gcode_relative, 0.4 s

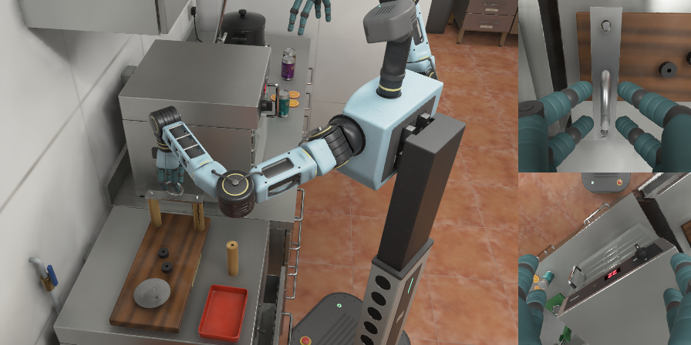R 349 -14 594, 0 0 -100, 0 100 0, 112, tips 19 -66 131, 19 66 131, -19 66 131, -19 -66 131. L 452 464 212, 0 0 -100, -57 82 0, 20, tips 18 18 132, 19 -18 131, -19 -18 131, -19 18 131. Base. Camera -480 1130 1178, 51 -58 -64, -74 -67 1

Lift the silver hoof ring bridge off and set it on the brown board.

T2 G91 G1 X0.0 Y0.0 Z0.0 A0.0 B0.0 C0.0 S0.0
T2 M100 (thumb) 0.0 -7.7 0.1
T2 M100 (index) 0.0 7.2 0.2
T2 M100 (middle) 0.0 6.2 0.0
T2 M100 (ring) 0.0 -6.2 0.0
